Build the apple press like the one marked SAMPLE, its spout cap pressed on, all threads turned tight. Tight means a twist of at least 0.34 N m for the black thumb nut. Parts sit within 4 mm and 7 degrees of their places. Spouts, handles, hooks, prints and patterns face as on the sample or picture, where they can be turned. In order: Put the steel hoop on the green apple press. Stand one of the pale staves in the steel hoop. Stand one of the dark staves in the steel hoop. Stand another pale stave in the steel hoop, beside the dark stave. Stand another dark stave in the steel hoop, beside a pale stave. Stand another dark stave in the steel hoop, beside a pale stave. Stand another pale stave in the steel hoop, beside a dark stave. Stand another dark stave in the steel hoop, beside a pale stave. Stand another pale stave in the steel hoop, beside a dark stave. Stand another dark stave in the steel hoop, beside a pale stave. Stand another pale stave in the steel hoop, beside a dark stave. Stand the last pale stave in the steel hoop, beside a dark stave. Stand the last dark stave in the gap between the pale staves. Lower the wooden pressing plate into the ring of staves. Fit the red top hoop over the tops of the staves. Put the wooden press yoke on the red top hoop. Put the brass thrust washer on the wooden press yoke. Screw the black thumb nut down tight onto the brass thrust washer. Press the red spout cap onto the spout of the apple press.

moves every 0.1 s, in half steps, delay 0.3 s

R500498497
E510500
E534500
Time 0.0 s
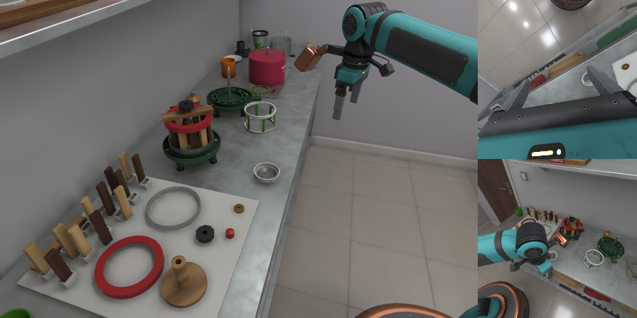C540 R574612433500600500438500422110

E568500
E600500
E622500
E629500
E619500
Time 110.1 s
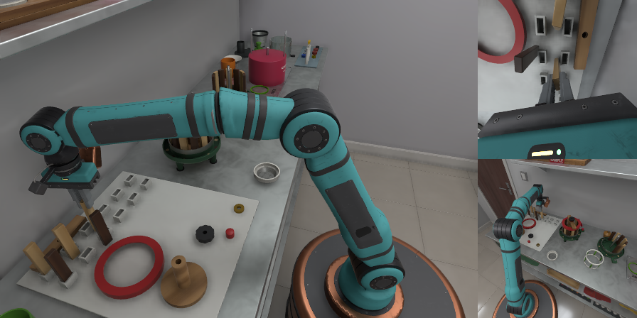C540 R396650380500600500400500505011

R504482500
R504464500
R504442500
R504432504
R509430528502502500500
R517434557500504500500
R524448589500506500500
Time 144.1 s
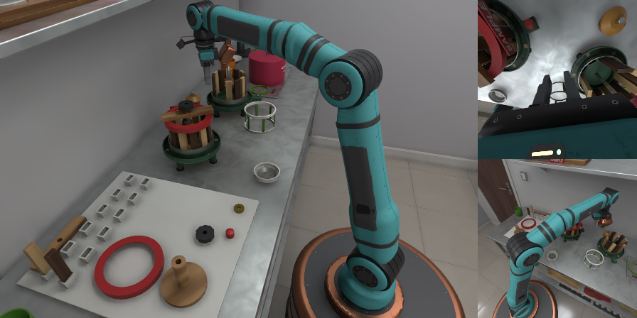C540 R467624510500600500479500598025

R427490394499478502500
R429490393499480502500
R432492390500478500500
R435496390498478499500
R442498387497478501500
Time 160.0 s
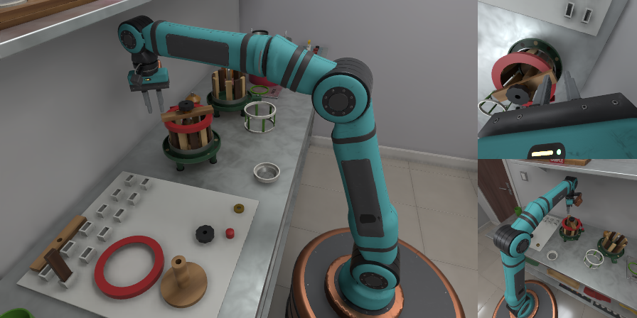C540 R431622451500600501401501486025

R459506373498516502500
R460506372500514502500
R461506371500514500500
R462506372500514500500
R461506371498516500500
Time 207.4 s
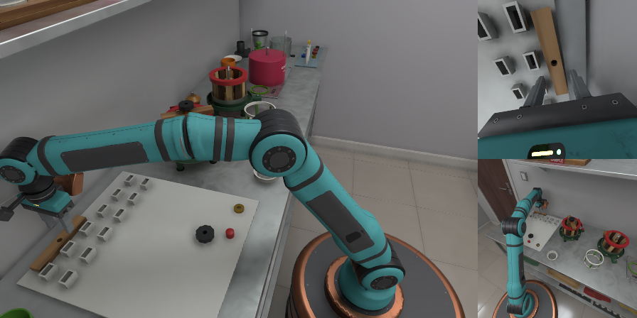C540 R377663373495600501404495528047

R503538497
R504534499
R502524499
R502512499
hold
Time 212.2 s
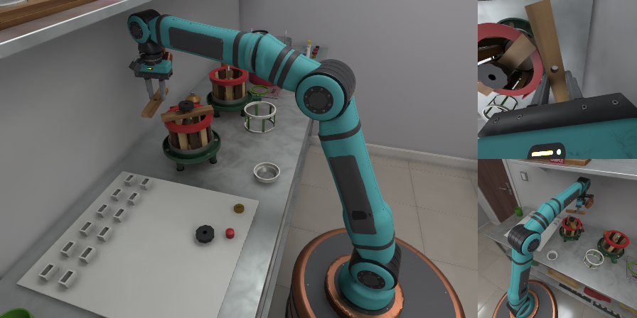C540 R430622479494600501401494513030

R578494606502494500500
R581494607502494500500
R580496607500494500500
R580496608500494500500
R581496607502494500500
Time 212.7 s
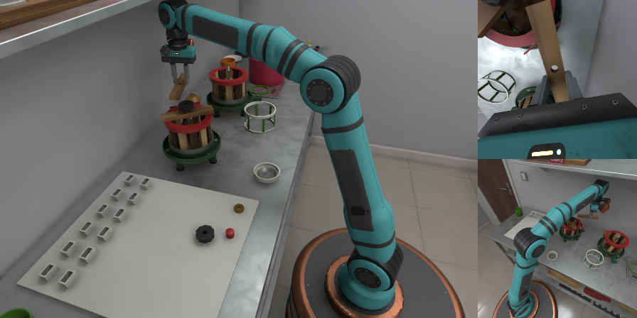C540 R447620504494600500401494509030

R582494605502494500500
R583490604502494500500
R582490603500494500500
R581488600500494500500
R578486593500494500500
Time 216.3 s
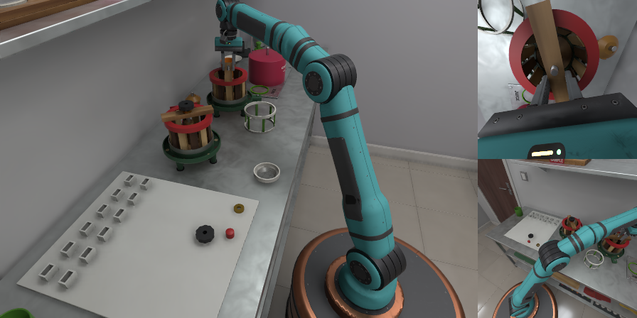C540 R487630556495600494400495498030

hold
hold
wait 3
R504478498
R504462494
R504448478
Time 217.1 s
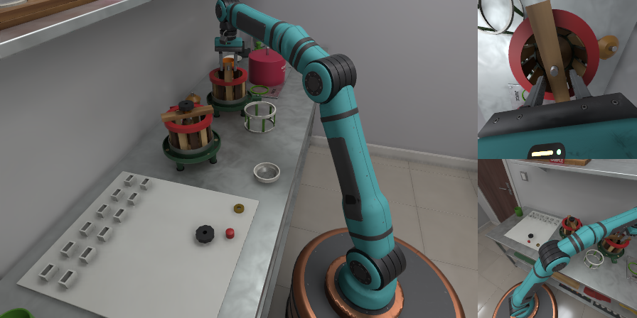C540 R487630556496600494400495498047

R505448454
R508460420502498500500
R510480392502498498500
R511498376502498498500
R508510372502498498504
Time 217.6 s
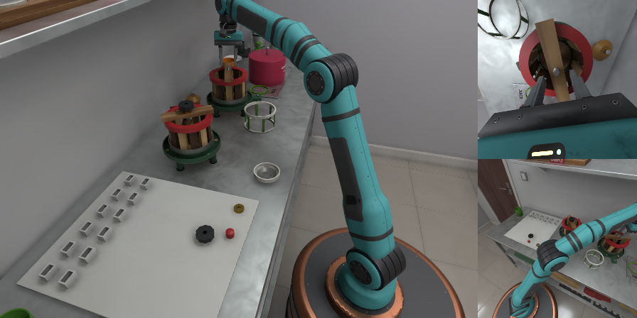C540 R487622551495600494400495498047

R508518372
R510520372502498500500
R513520372502498500500
R513522372
R510524372500498500500
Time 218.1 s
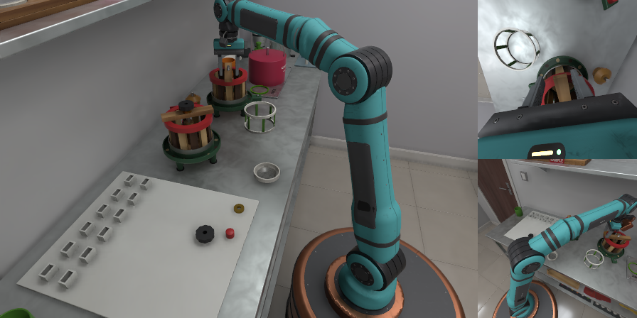C540 R488624524497600495400497496051

R510524374500498500500
R510524374
R513524374500498500500
R513524373500498498500
R511524372
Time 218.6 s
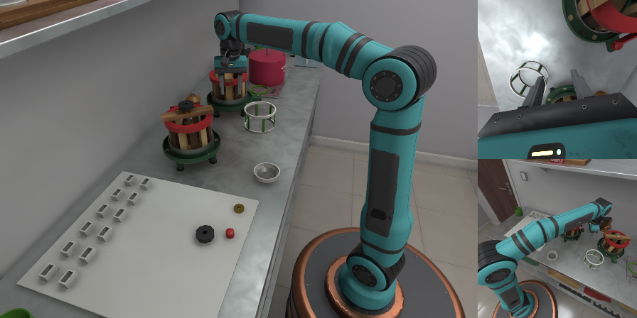C540 R490630495497600497400497495051

R510526372500498500500
R510526374500498500500
R508526374
R509526374500498500500
R509526374500498500500
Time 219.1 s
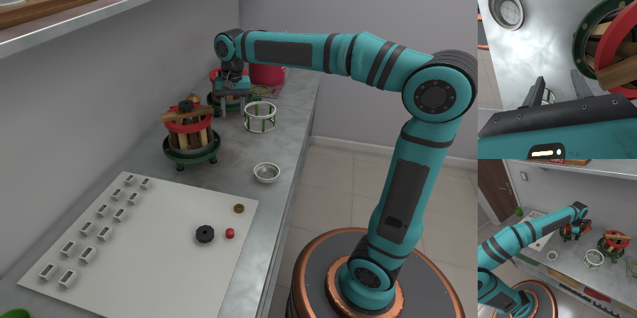C540 R492636466498600497400498493051

R509526374500498500500
R508528374500498500500
R508530374500498500500
R509530374500498500500
R509530374500498500500
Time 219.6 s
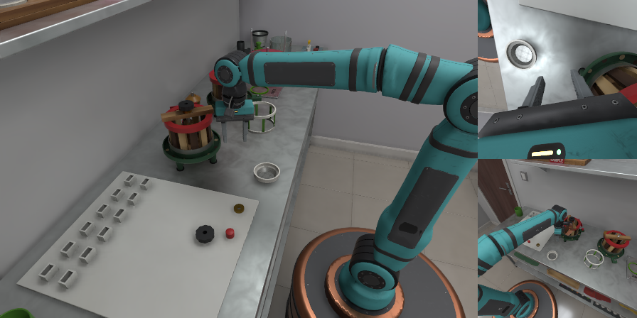C540 R494643438499600498400499492051

R507534376500498500500
R507542380500498500500
R506552396500498500500
R504558416500498498500
R504552446
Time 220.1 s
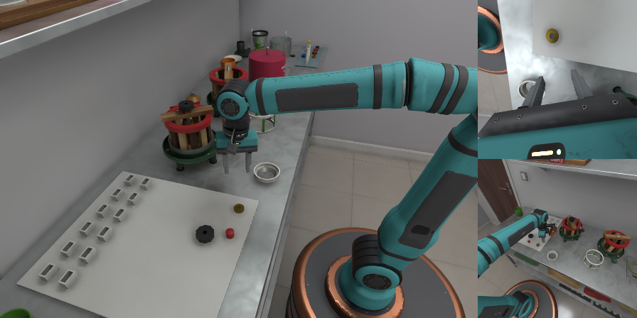C540 R496651409499600500400499490051

R503542472
R503522492
hold
R500498500
R500498500
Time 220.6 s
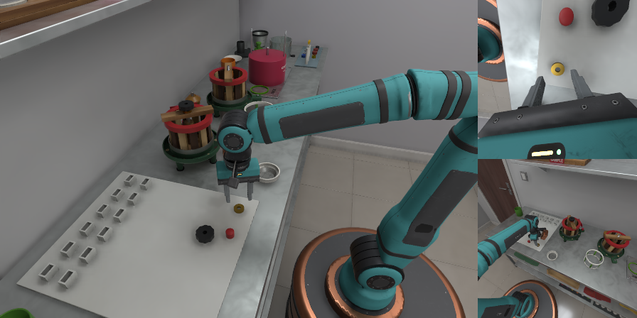C540 R497663395501600500401501489051

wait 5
R502498502
hold
hold
hold
R502508500
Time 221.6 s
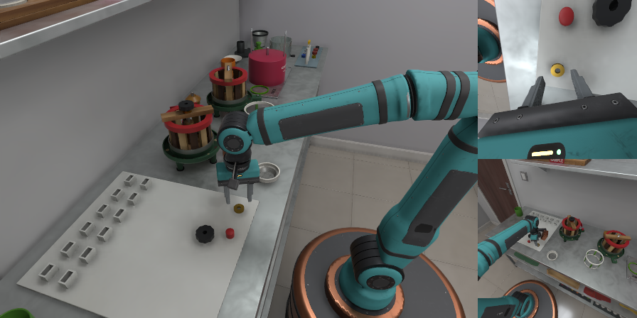C540 R496663395500600500401500489051

R502520500
R502534502
R502542502
R502538502
R502526500
hold
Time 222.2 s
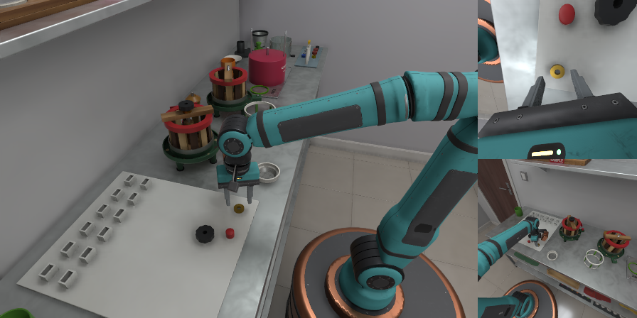C540 R496666395500600500401500489051

hold
hold
R502498500500500502460
R500498500500500502460
R502498500500500500464
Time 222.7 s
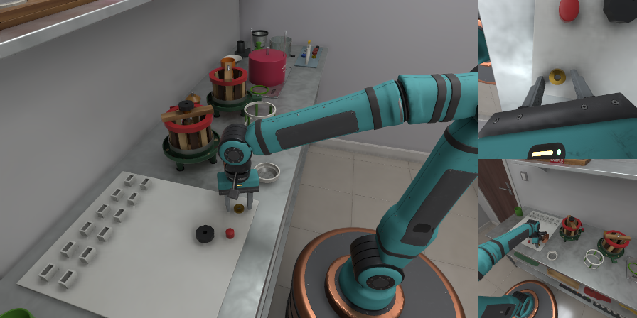C540 R496672395500600500401500489051

hold
hold
hold
R502480502
R501460510
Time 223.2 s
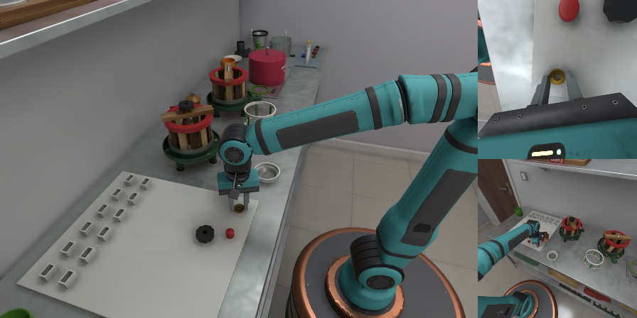C540 R496672395500600500401500489030

R500436536
R499426568
R495428598500502500500
R495438616
R495448624502502500500
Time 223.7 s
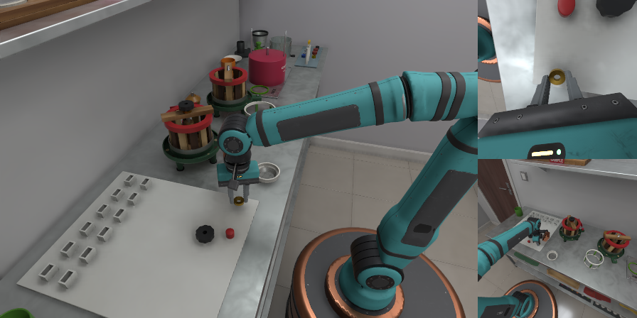C540 R496665399500600500401500489030

R497452628502502500500
R497456628502502500500
R496458628502502500500
R494458628502502500500
R494458630
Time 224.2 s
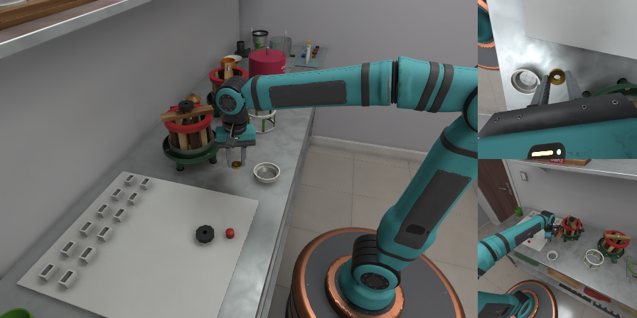C540 R495652426500600499400500491030

R495458630502502500500
R495458630
R496458628502504500500
R494458628
R495460628
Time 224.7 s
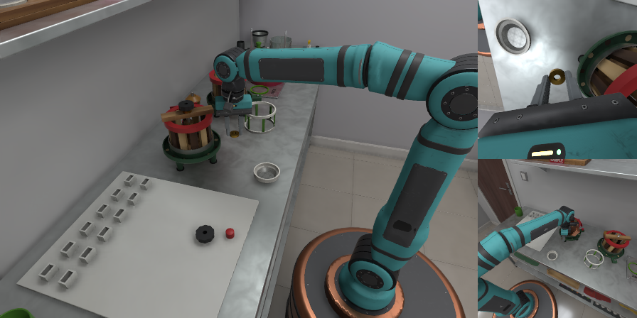C540 R493643455500600499400499492030

R494460630502502498500
R494460628
R492458628502502500500
R493458628502502500500
R495460628
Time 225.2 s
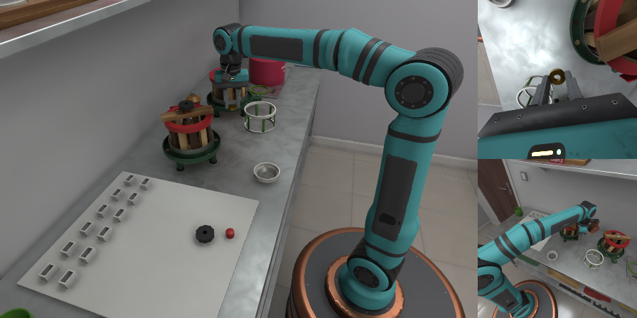C540 R491634484500600500400500494029

R493462628502502500500
R494464626500502500500
R494464628
R495468628500502500500
R493470626502502500500
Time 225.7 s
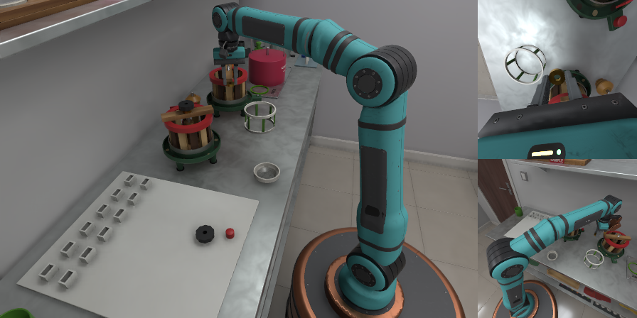C540 R489625514500600500400500496029

R494474620
R495480602502502500500
R498490580
R499504546
R501514522
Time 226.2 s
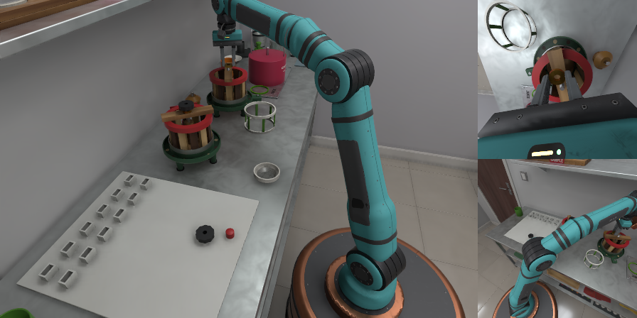C540 R488618543500600500400500497029

R502514506
hold
hold
hold
hold
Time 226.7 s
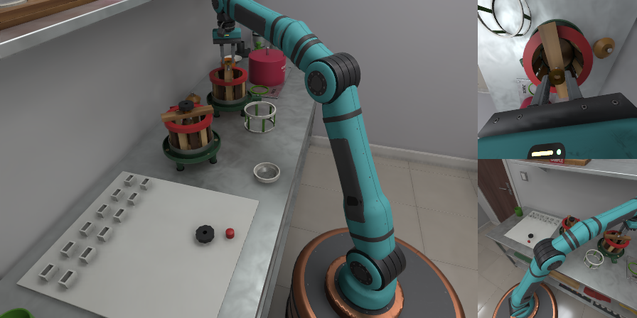C540 R487621552500600501400500498029

hold
R502496496
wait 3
R504504498
R504512498
R502516498
R502518498
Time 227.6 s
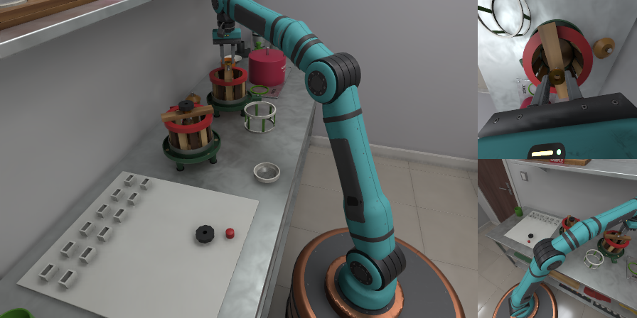C540 R487621551500600501400500498029

R502516498
R502516498
R502514498
R502512500
hold
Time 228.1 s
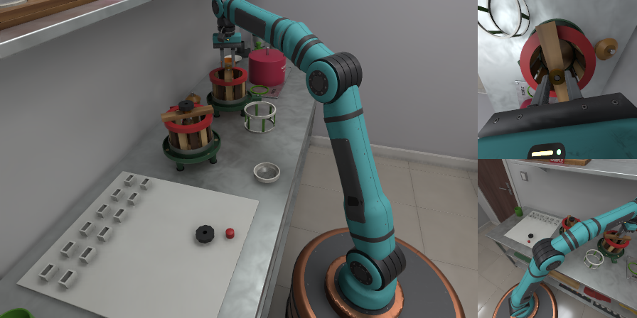C540 R487625551500600501400500498029

hold
R502498498
hold
hold
R502498498500500500522
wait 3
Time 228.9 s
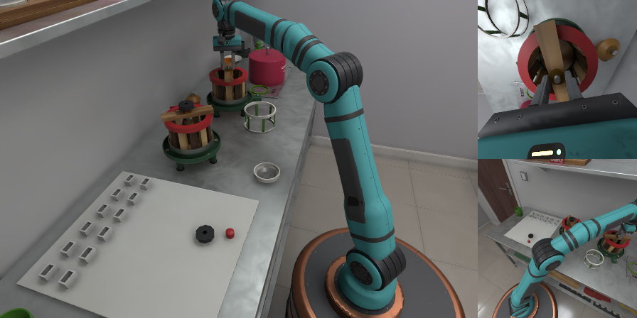C540 R487627551500600501400500498029

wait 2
R504478498
R504462496
R502450482500496502500
R501454464500490500500
R498470432500480500500
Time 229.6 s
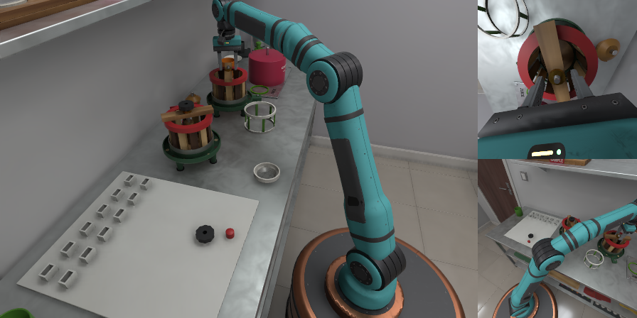C540 R487627551500600500400500498051

R497486404500472500500
R496496381500466500500
R495498372500464500517
R496500371500462500500
R495500371500462502500
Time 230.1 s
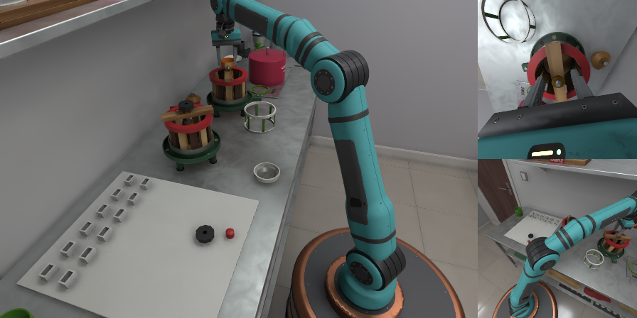C540 R486619541500600500401500487051

R495500369499460502500
R495500369500462500500
R494500370498462499500
R493502369498462499500
R494504369499460502500
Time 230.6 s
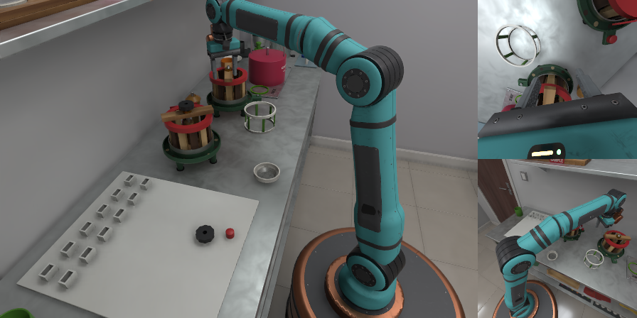C540 R485620512500600501409500458068

R495506369499462502500
R493510371499462502500
R493516371500462500500
R492522374500462500500
R493526372498462501500
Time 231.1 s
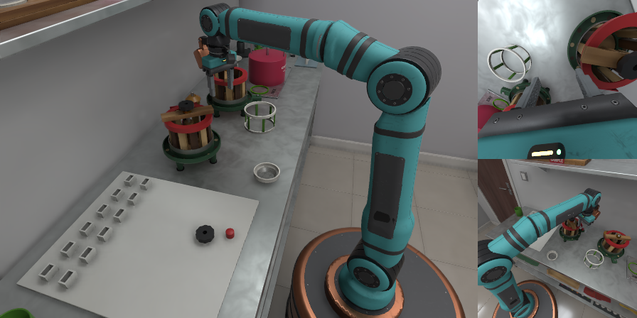C540 R483621482500600501426501432068

R493530375498462501500
R492532376498462501500
R492532375498462501500
R491534375498462501500
R492534375498460501500
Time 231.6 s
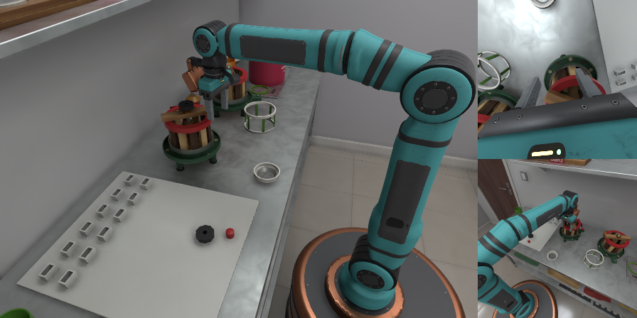C540 R480627453500600501450501413068

R492536376500462500500
R490536376498462501500
R491536375498462500500
R491536376498462500500
R491538374498462500500
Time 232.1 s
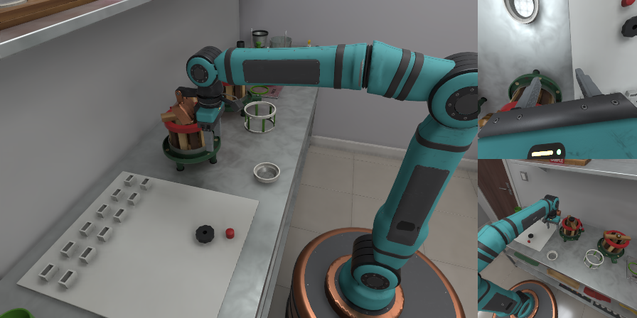C540 R478636425500600501479501402068

R490538374498462500500
R490540376498462500500
R491542379498464500500
R491546385498466500500
R492554404498472502500
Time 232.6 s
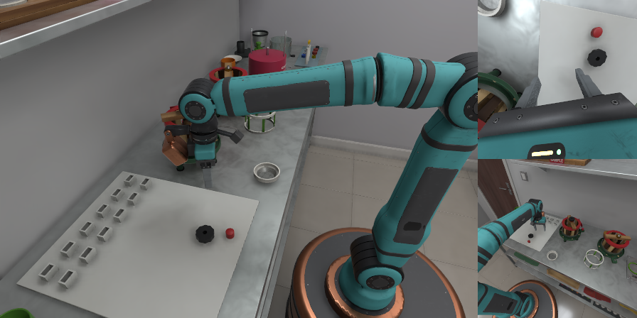C540 R476645397500600501509501400068

R495560428498478501500
R497554457497486501500
R499542480
R500522494
R501508498500500500500
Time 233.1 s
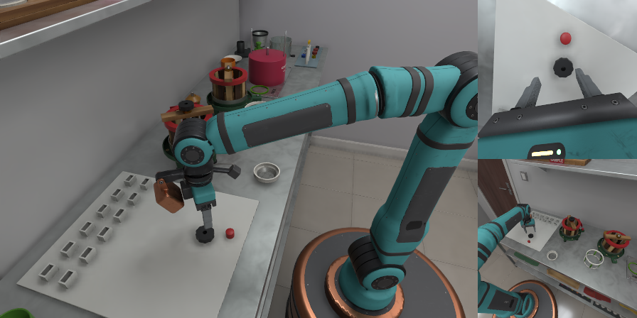C540 R474656373500600500534500406068

hold
hold
hold
hold
hold
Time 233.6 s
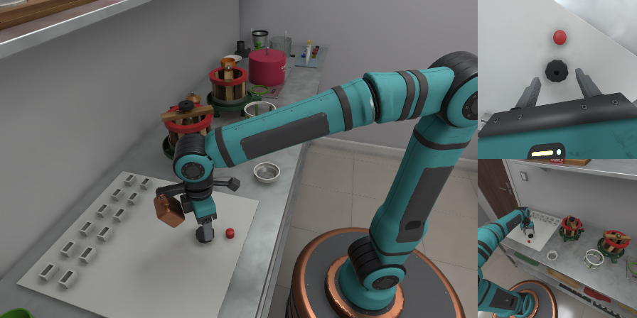C540 R474662370500600500537500407068

R502498501
R501498503
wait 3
R502508501
R501520503
R499534502
R499540502
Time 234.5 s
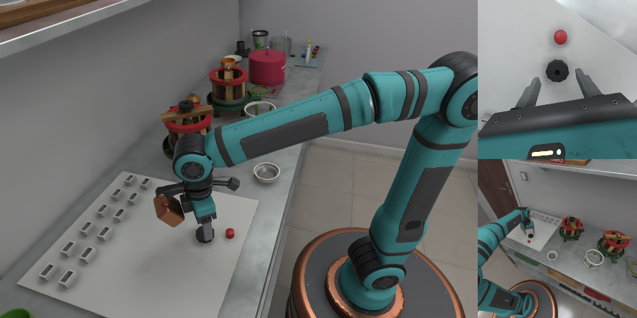C540 R473662371500600500537500407068

R500536500
R502526501
hold
hold
hold
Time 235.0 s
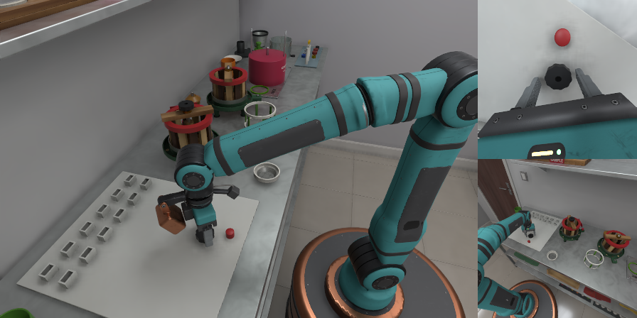C540 R473670371500600500537500407068

R503498499500500500460
R503498499500500500460
R502498501500500500460
R502498501500500500490
R502498501500500500490
R501498498500500500490
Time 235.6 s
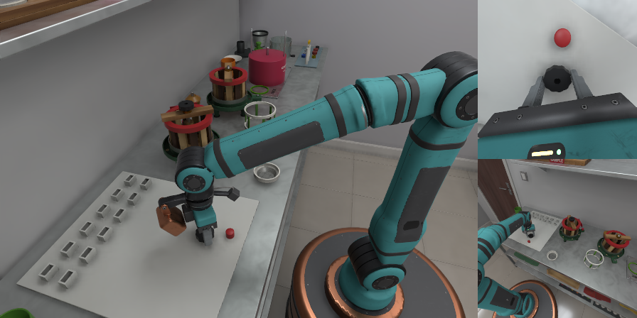C540 R473671371500600500537500407050

hold
hold
R502498501
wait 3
R502480501
R503462508
R509440527499494502500
R516430553499486502500
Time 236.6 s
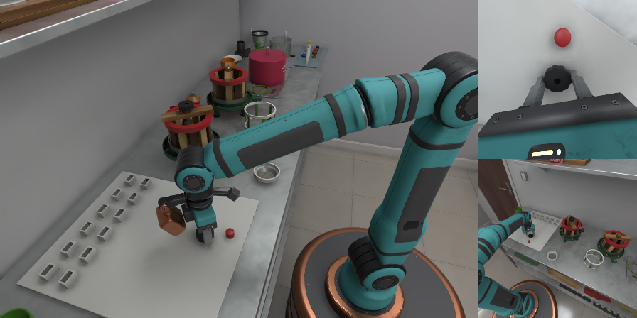C540 R473671371500600500537500407050

R523432583500478500500
R527440603500472500500
R527452615503470499500
R527454619503470499500
R525456620503470499500
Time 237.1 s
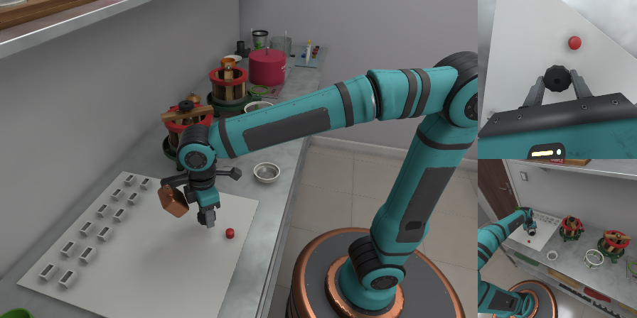C540 R475659379500600499543500410050

R527458622501470498500
R524460622500468500500
R524460623500468500500
R523462623503470500500
R524462623503470500500
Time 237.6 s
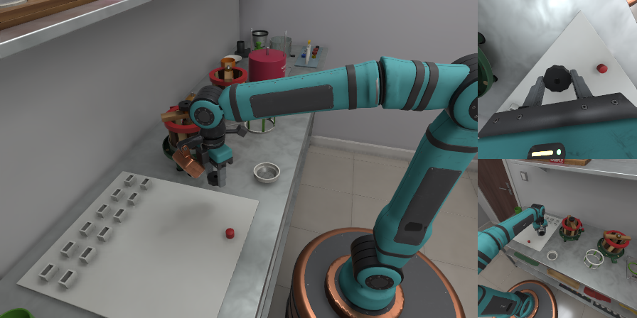C540 R481649406500600499563500423050

R525464623503470500500
R524464623502468499500
R522466623502470499500
R520466624502470499500
R519468624502470499500
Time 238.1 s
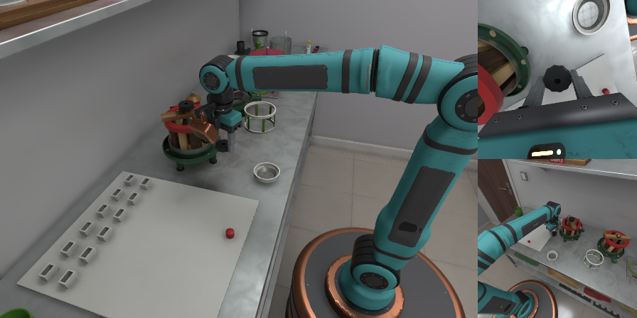C540 R486641434500600499580500440050

R517470625502468499500
R512472627502468499500
R508472627502468499500
R503472626502468499500
R501472627502468499500
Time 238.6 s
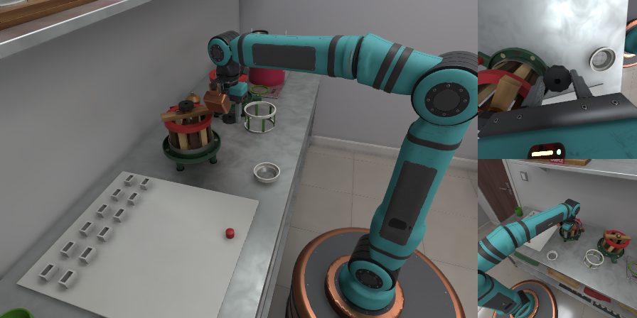C540 R490634462500600499592500461050

R501472628502468500500
R500472626502470500500
R497472626502470500500
R497472625500470500500
R496472624500468500500
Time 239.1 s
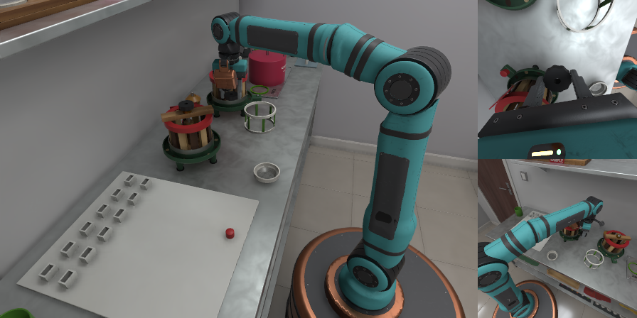C540 R491628491500600499599499486050

R495472624500470500500
R495474624502470500500
R495478624502470500500
R494480618502472500500
R492480609502474500500
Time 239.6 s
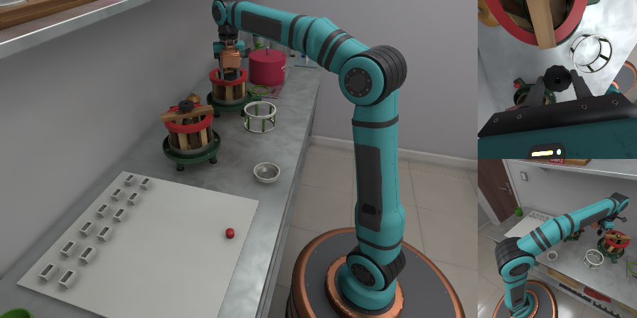C540 R490622520501600499599500511050

R494484589500480500500
R495490565500486500500
R498502537
R500510517502496501500
R501510503
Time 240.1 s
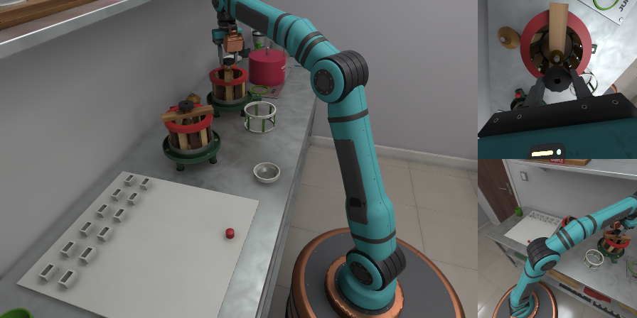C540 R488618546501600499595500532050

R503504499
hold
hold
hold
hold
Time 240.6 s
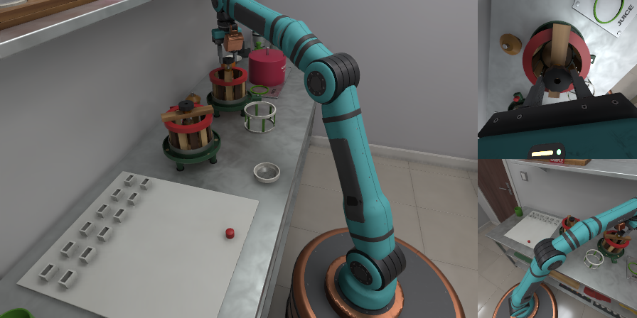C540 R487620551500600500594500535050

hold
R503496497
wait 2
R501504496
R501512496
R503516499
R503512499
R503506499
hold
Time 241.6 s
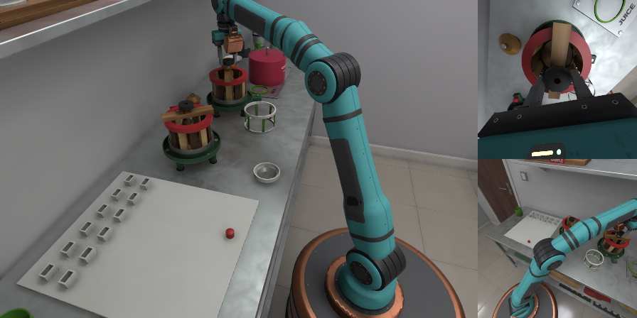C540 R487621551500600500594500535050

R503500497
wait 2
R503500499500546500500
R503500499500592500500
R502500499500626500500
R502500498500632500500
R504500498500632500500
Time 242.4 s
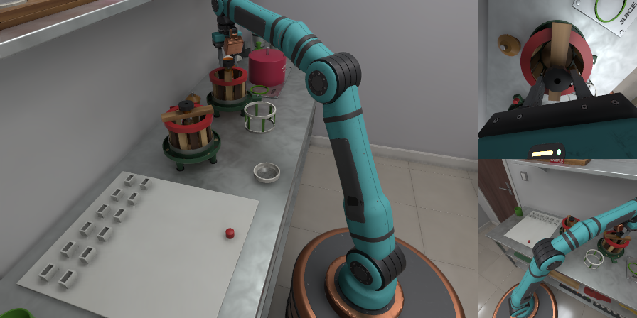C540 R487622551500600500596500529050

R503500497500632500500
R504500498502632499500
R503500497502632499500
R504500498501632498500
R504500497501632498500
